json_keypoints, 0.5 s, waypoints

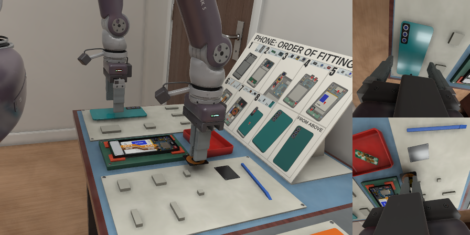R 486 -126 42, 1 0 -100, 0 -100 0, 9. L 374 213 43, 0 0 -100, 1 -100 0, 94. Base. Camera 194 -640 362, 38 84 -38, 92 -38 8
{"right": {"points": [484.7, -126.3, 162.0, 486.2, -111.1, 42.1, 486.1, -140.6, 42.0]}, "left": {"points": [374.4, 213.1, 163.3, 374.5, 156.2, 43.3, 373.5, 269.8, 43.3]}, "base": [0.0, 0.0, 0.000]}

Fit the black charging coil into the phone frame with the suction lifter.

{"right": {"points": [409.3, -55.1, 180.9, 410.1, -44.5, 61.0, 410.0, -64.7, 60.9]}, "left": {"points": [374.1, 213.5, 163.2, 374.3, 156.5, 43.2, 373.2, 270.5, 43.2]}, "base": [-0.2, 0.0, 0.000]}
